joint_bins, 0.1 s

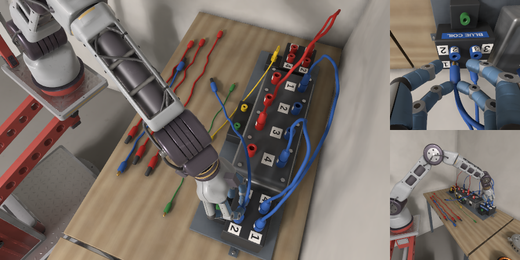R joints 96 38 80 19 37 -126, 266 -751 170, 14 -45 -88, 95 30 0, 33, tips 18 -24 147, 18 24 147, -18 10 144, -18 -10 144. Torso joints 361. Base. Camera 30 -827 852, 41 34 -85, 64 -77 1

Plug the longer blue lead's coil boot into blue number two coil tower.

128 128 128 128 128 128 66 128 128 128 128 128 128 128 128 128 128 128 128 128 128 128 128
